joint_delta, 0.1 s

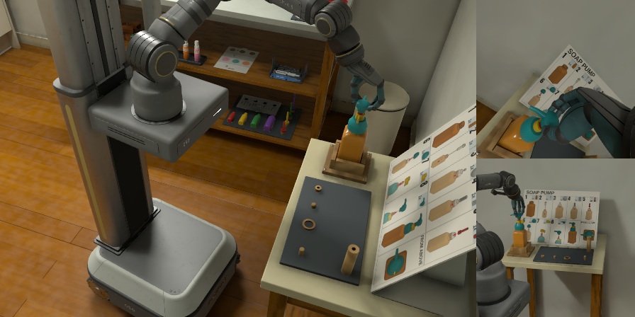R joints -74 54 -86 93 66 49 -19, 563 151 205, 0 1 -100, 100 -3 0, 23, tips 14 21 104, 21 56 105, 5 57 105. Torso joints 529. Base. Camera 711 -759 812, -34 65 -68, 87 49 3

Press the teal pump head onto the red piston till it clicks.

R502504510506505492495485t503531487i497482494m499486494 B500500500
